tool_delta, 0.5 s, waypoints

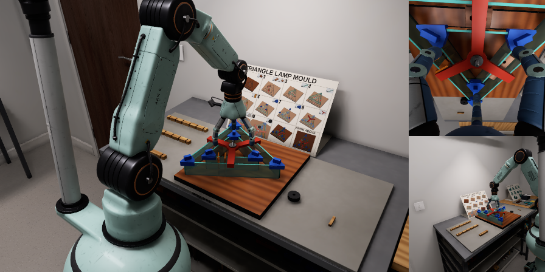R 76 618 1008, 1 100 0, 91 -1 42, 129, tips 0 -72 147, 63 36 147, -63 36 147. Base. Camera 756, -2 52 86, 100 5 0

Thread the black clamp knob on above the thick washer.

R411526496500500418466t500512499i481489499m519489499 B500500500
